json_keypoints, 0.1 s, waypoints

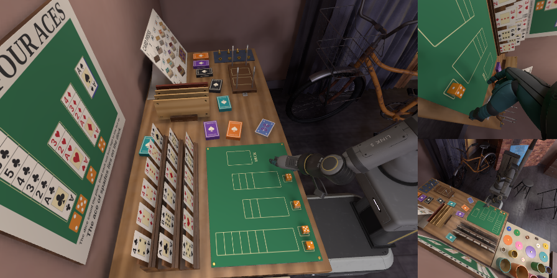R 454 -32 874, -19 -56 -81, 95 -32 0, 48, tips 13 -2 104, 13 81 106, 5 36 62. Base. Camera 702 379 1524, 1 -64 -77, -100 5 -4
{"arm": {"points": [477.2, 35.4, 970.9, 422.1, -20.9, 874.2, 486.3, -42.8, 874.2], "thumb": [12.6, -1.9, 104.4], "index": [12.5, 80.6, 105.5], "middle": [5.1, 36.4, 62.5]}, "base": [0.0, 0.0, 0.000]}

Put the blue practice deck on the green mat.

{"arm": {"points": [479.2, -18.3, 978.5, 425.6, -61.7, 874.7, 487.8, -86.8, 874.8], "thumb": [12.6, -1.4, 104.3], "index": [12.7, 79.9, 105.4], "middle": [5.1, 36.4, 62.6]}, "base": [0.1, 0.2, 0.000]}
